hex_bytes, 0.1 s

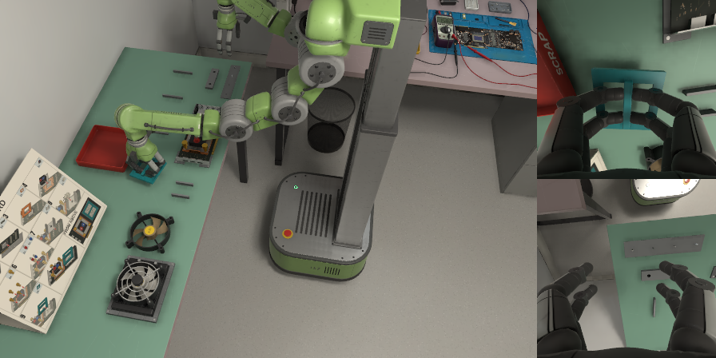R -153 1179 1481, 0 100 0, -24 0 -97, 92, tips 19 -54 147, 18 54 147, -18 54 147, -18 -54 146. L -403 1259 932, -1 100 0, 93 1 -37, 4, tips 18 11 130, 18 -9 129, -18 -9 130, -18 10 130. Base. Camera 1295, 0 82 58, 100 0 0

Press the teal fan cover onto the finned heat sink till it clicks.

80080080080080080044A8008008008008008008008008008008008008848247318018027E0FFF800800800800800800800800800800800800800800800
